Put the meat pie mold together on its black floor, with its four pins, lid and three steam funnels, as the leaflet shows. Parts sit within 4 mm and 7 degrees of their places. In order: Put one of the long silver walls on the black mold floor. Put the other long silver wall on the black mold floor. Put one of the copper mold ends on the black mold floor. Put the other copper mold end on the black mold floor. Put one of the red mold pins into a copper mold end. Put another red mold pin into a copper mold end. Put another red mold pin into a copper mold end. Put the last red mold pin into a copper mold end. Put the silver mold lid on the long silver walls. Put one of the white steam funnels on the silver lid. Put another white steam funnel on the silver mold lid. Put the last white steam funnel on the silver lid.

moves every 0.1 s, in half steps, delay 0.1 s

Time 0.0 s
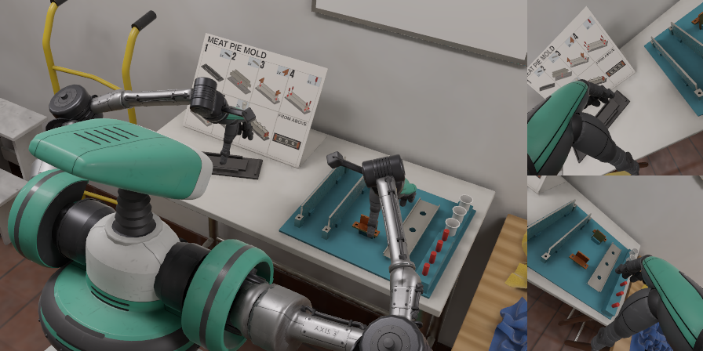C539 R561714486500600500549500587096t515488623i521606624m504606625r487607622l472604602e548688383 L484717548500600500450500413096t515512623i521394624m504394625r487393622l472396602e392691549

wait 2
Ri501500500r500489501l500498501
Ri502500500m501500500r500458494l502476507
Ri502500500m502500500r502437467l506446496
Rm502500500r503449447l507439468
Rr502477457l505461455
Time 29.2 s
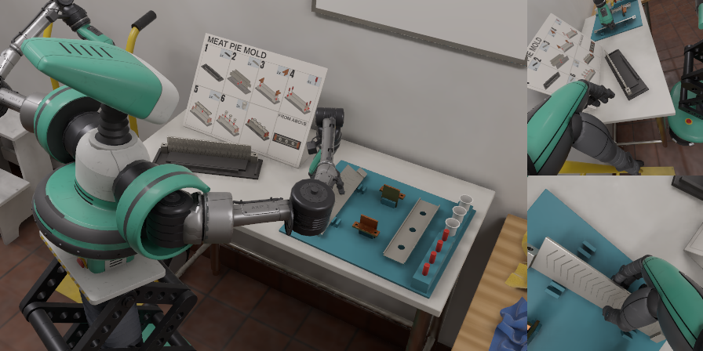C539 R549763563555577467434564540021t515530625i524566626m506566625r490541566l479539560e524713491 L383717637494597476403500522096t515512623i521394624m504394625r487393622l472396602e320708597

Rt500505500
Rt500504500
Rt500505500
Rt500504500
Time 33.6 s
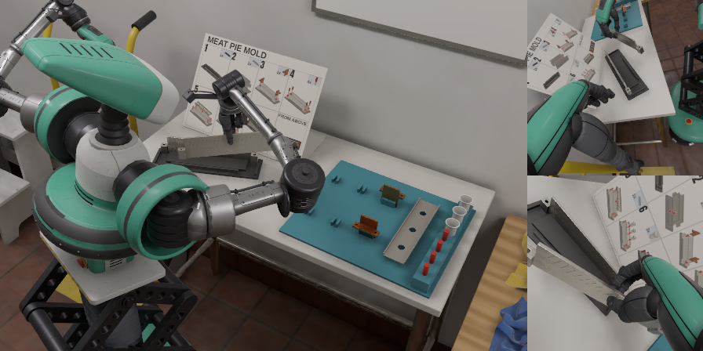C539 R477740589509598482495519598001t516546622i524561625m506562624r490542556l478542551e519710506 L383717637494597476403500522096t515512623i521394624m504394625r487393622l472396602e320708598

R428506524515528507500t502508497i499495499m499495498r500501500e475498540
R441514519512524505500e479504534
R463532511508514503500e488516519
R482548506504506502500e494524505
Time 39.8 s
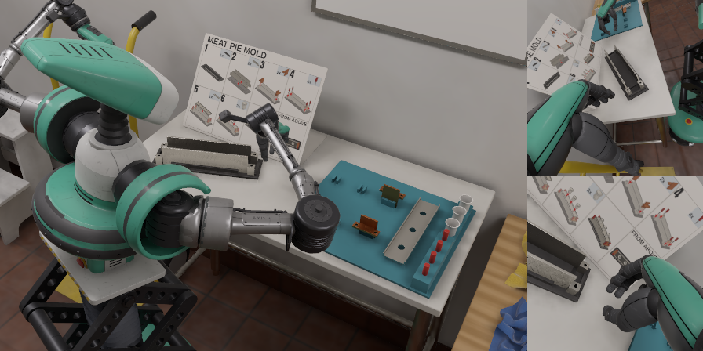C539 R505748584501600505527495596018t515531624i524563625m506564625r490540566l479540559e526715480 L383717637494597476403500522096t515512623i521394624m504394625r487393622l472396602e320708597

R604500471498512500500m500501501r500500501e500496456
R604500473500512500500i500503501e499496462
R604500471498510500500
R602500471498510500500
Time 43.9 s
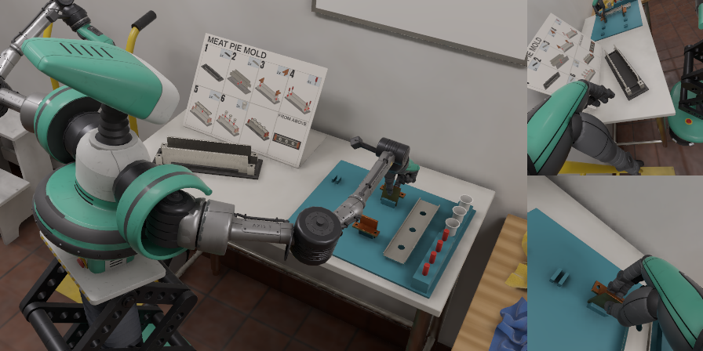C539 R587758562500600500554500584000t515538624i524553625m507553624r490540562l479540556e526716473 L383717637494597476403500522096t515512623i521394624m504394625r487393622l472396602e320708597

R486432505500496500500
R473426508500490500500t501513496r500501497l500501498e502470498
R453436514500484500500
R437454518498478500500
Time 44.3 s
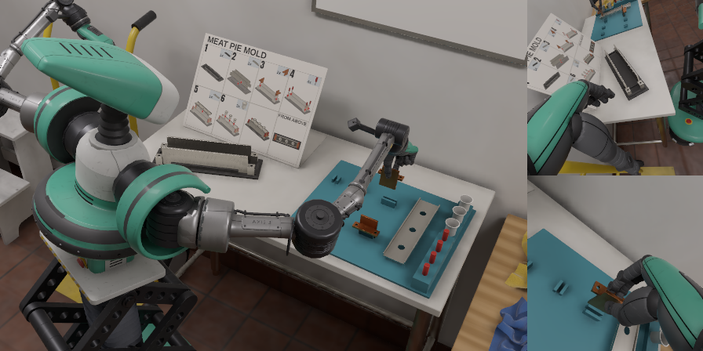C539 R583744564500600500550500587000t515538624i524553625m506553624r490541559l479540553e526712473 L383717637494597476403500522096t515512623i521394624m504394625r487393622l472396602e320708597

R420476525498470500500r499501498l500501498
R404488531498466500500
R398498531498464500500
R396498531498462500500r500502499e500502502
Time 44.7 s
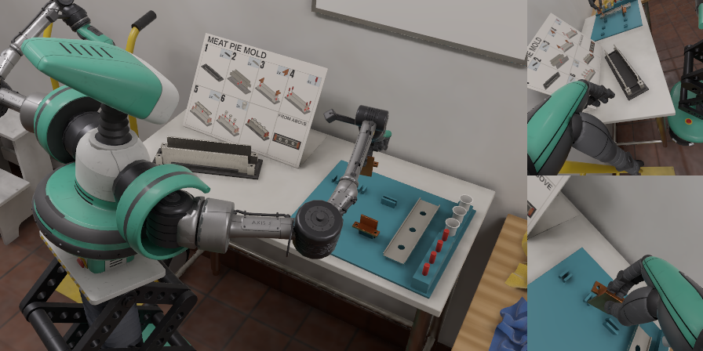C539 R564739569501600499529501596000t515538624i524553625m506553625r490542556l478542551e526711471 L383717637494597476403500522096t515512623i521394624m504394625r487393622l472396602e320708597

R395498533498462500500e501498510
R395498533498462500500
R395500533498462500500
R396500531498462500500
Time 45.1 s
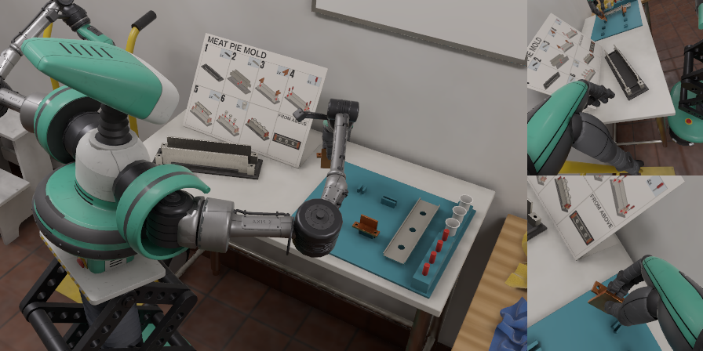C539 R541740576503600498501502600000t515538624i524553625m506553625r490543556l478542551e526711473 L383717637494597476403500522096t515512623i521394624m504394625r487393622l472396602e320708597

R397498533498462500500
R397498533498464500500
R394498531500464500500e497498538
R394498531498464500500
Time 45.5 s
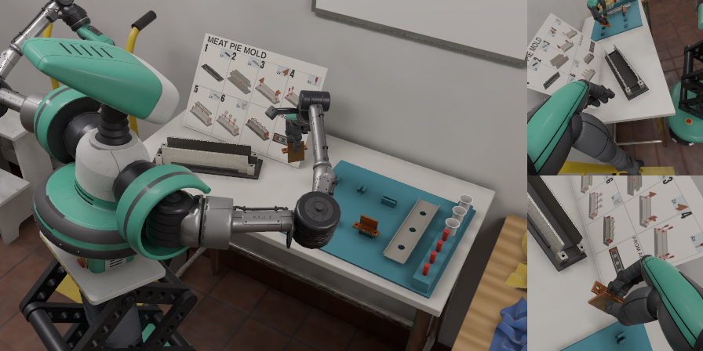C539 R519740583504600497473504596000t515538624i524553625m506553625r490543556l478542551e526713480 L383717637494597476403500522096t515512623i521394624m504394625r487393622l472396602e320708597

R396498531498462500500
R397498533498462500500
R397500533498464500500
R394498531500464500500e480496564
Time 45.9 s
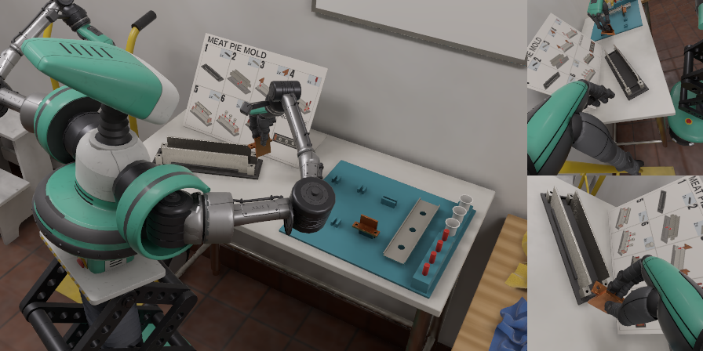C539 R496740590506600497447506585000t515538624i524553625m506553625r490543556l478542551e524712492 L383717637494597476403500522096t515512623i521394624m504394625r487393622l472396602e320708597

R394498531500462500500e476494566
R396498531498462498500
R396500531498464498500
R396498531500464500500
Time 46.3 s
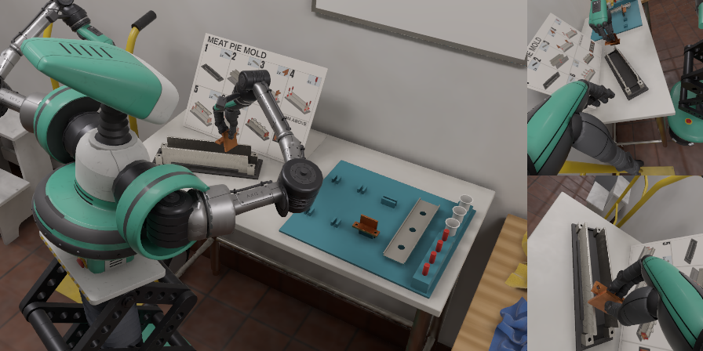C539 R473740597508600497426508567000t515538624i524553625m506553625r490543556l478542551e519712507 L383717637494597476403500522096t515512623i521394624m504394625r487393622l472396602e320708597

R396498531498462500500
R394498531498462500500
R394498531500464500500e438476570
R396498529500464500500e437452562
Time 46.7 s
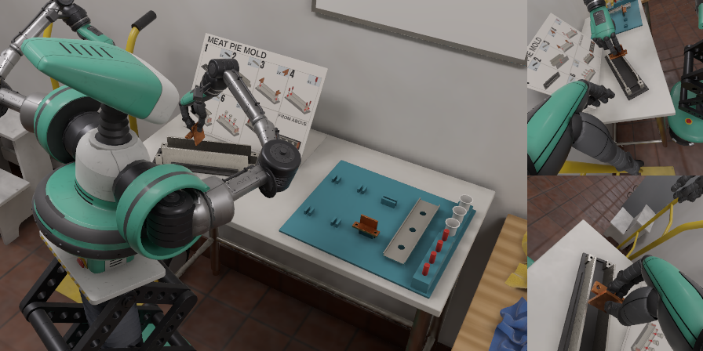C539 R450740604508600498410509543000t515538624i524553625m506553625r490543556l478542551e507711524 L383717637494597476403500522096t515512623i521394624m504394625r487393622l472396602e320708597

R400496529500464500500e429442558
R406498528500468500500e424448551
R433506520500478500500e443462533
R465514511500488500500e467482517
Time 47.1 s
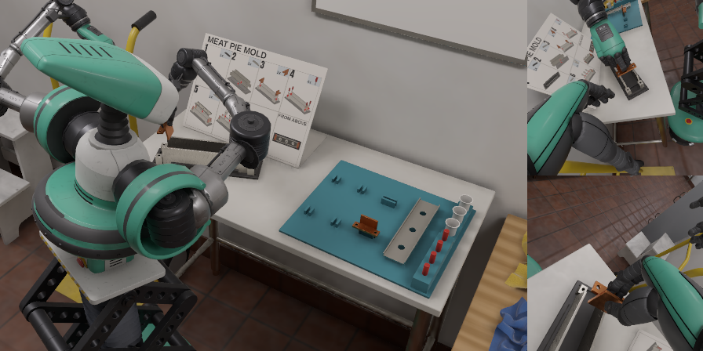C539 R429740610510600499402510519000t515538624i524553625m506553625r490543556l478542551e492700537 L383717637494597476403500522096t515512623i521394624m504394625r487393622l472396602e320708597

R490510503e490490503
Re500498500
hold
hold
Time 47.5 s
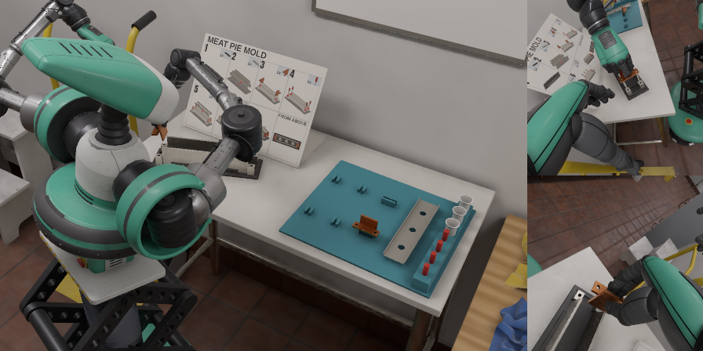C539 R427742611510600499402510516000t515538624i524553625m506553625r490543556l478542551e487698539 L383717637494597476403500522096t515512623i521394624m504394625r487393622l472396602e320708597

hold
hold
R501502494510502499500t502513495m499493496
R503506490520504496500
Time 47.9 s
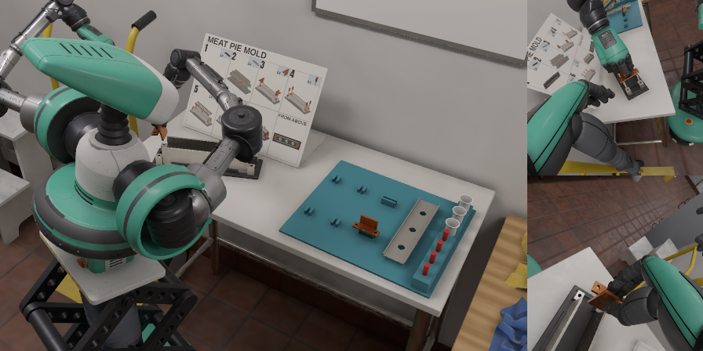C539 R427742611510600499402510516000t515538624i524553625m506553625r490543556l478542551e488698539 L383717637494597476403500522096t515512623i521394624m504394625r487393622l472396602e320708597

R505506486522506496500
R503506486520506496500
R501510492512504499500
R500512496504500500500
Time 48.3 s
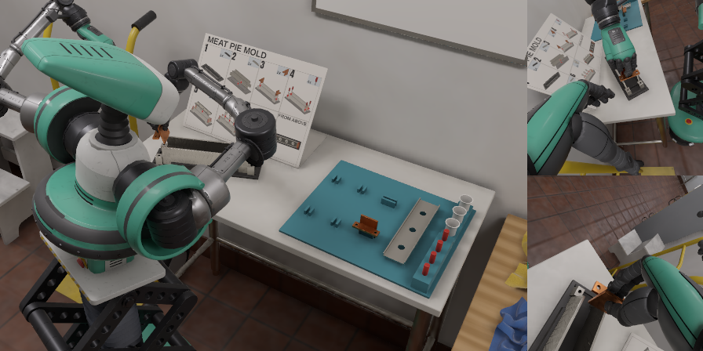C539 R428744609513598513403510521000t515538624i524553625m505553624r490543556l478542551e495697534 L383717637494597476403500522096t515512623i521394624m504394625r487393622l472396602e320708597

R499510492e506498495
R497504488e504492496
R500504496492500501500
R501506506484500503500
